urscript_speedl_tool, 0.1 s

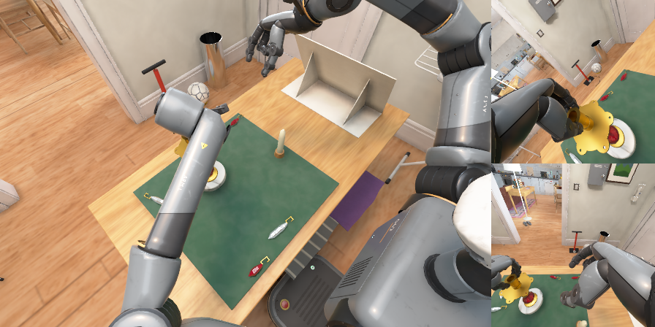R 22 342 505, -41 88 -26, -41 8 91, 33, tips 17 13 123, 27 80 125, 6 44 75, -13 40 67. L -172 489 411, -2 100 4, 49 5 -87, 23, tips 16 -23 123, 25 -62 125, 6 -62 125, -13 -42 57. Camera 762, -3 84 54, 100 3 0

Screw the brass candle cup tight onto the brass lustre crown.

speedl(in_tool([0.001, 0.000, 0.001, 0.00, 0.00, 0.00]), a=5) # right
rq_move(168) # right
set_thumb([0.000, 0.000, 0.000]) # right
set_index([0.000, 0.000, 0.000]) # right
set_middle([0.000, 0.000, 0.000]) # right
set_ring([0.000, 0.000, 0.000]) # right
speedl(in_tool([0.124, 0.072, -0.002, 0.00, -0.01, -0.50]), a=5) # left
rq_move(235) # left
set_thumb([0.000, 0.000, 0.000]) # left
set_index([0.000, 0.000, 0.000]) # left
set_middle([0.000, 0.000, 0.000]) # left
set_ring([0.000, 0.000, 0.000]) # left
